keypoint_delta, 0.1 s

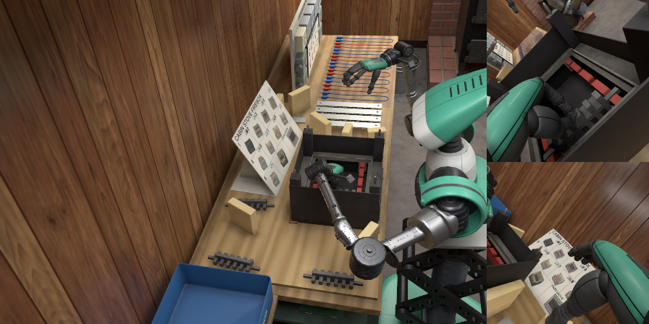R 332 1046 1672, -54 82 -20, -77 -57 -27, 96, tips 15 -12 123, 21 106 124, 4 106 125, -13 107 122, -28 104 102. L 195 1224 1306, 6 99 9, -48 11 -87, 0, tips 15 -45 123, 21 -54 126, 4 -53 124, -13 -53 122, -28 -55 110. Base. Camera 1360, -7 63 77, 99 11 0

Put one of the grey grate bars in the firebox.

R500500500t500500500i500500500 L501490499490503484508499516t500518500i500488499m500491500r500489500l500488500 B500500500
